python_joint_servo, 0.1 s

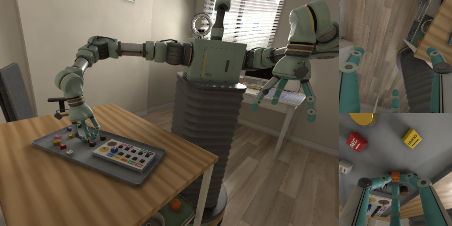R joints 80 96 -106 89 -94 77 -1, 284 -590 24, 3 24 -97, -82 56 12, 18, tips 0 -18 146, 15 9 146, -13 7 145. L joints 105 13 -90 78 -116 118 -64, 535 28 275, 0 0 -100, 0 -100 0, 142, tips 0 82 147, 71 -41 147, -71 -41 147. Torso joints 339. Base. Camera 986 -390 419, -92 17 -35, 15 98 10
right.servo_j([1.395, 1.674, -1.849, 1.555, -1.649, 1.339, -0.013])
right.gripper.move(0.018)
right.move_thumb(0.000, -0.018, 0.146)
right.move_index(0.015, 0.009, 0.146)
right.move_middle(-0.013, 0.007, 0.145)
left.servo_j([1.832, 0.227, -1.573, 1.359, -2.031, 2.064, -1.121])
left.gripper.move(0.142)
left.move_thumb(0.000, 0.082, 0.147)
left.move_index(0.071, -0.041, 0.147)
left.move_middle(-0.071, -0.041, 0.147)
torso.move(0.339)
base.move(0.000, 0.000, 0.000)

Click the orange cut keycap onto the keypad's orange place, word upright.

right.gripper.move(0.001)
right.move_thumb(0.000, -0.014, 0.145)
right.move_index(0.011, 0.006, 0.144)
right.move_middle(-0.011, 0.006, 0.144)
